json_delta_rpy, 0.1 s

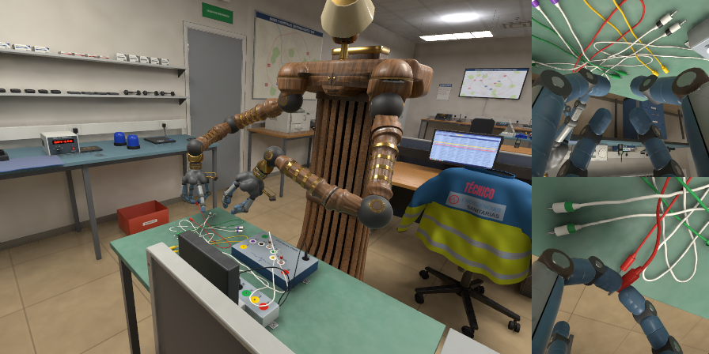R 515 -459 91, 7 8 -99, 95 -30 4, 4, tips 0 -12 162, 128 0 170, -1 12 162, -116 0 177. L 530 -160 185, 33 -48 -81, 26 87 -42, 38, tips 0 29 179, 29 0 179, 0 -29 179, -28 0 179. Base. Camera 1219 665 661, -70 -65 -30, -69 72 5

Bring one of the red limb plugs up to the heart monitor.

{"right": {"position": {"x": 8.8, "y": 7.2, "z": 20.2}, "rotation": {"roll": 2.1, "pitch": -1.7, "yaw": 2.6}, "grip": 0.00, "index": {"index_x": -2.1, "index_y": 0.0, "index_z": 1.4}}, "left": {"grip": 0.19}}
